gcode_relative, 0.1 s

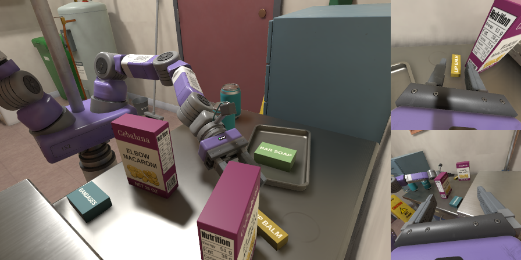R 373 -340 272, 78 61 -18, 61 -79 0, 94. L 817 85 74, 90 -18 -39, -20 -98 -1, 44. Camera 1036 -209 413, -68 54 -50, 65 75 -9

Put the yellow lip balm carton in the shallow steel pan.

T2 G91 G1 X1.3 Y-1.6 Z-1.8 A-0.2 B-0.3 C0.2 S44.0
